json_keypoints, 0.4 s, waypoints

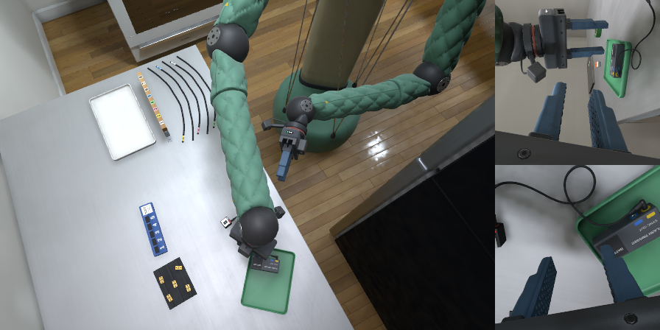R 1032 -214 67, 10 -7 -99, 36 93 -3, 47. L 827 -165 126, 99 -10 -6, -4 20 -98, 25. Camera 1159 -193 1002, -36 -8 -93, -21 98 0
{"right": {"points": [1019.9, -205.1, 185.9, 1020.2, -244.8, 67.8, 1044.4, -182.3, 65.9]}, "left": {"points": [707.9, -153.4, 132.7, 826.2, -160.9, 103.7, 827.9, -169.6, 147.6]}}

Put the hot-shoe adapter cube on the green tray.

{"right": {"points": [1000.4, -214.9, 186.1, 1023.0, -260.3, 72.3, 1011.0, -194.9, 63.6]}, "left": {"points": [707.9, -153.3, 132.3, 826.3, -160.7, 103.5, 828.0, -169.4, 147.4]}}
